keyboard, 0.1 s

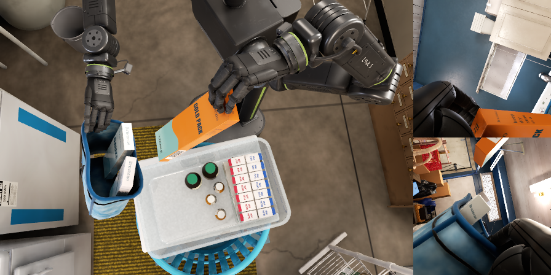R -277 697 197, -38 62 -69, 45 -53 -72, 13, tips 15 21 106, 19 44 103, 4 49 102, -12 56 101, -29 100 76. L 20 468 177, -47 69 -55, 81 59 4, 18, tips 14 -21 104, 17 -52 106, 4 -52 105, -10 -51 102, -23 -48 92. Camera 2136, -1 97 23, 100 1 0

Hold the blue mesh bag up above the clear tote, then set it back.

R> x12 L> a17 r6 s3 j1 x15
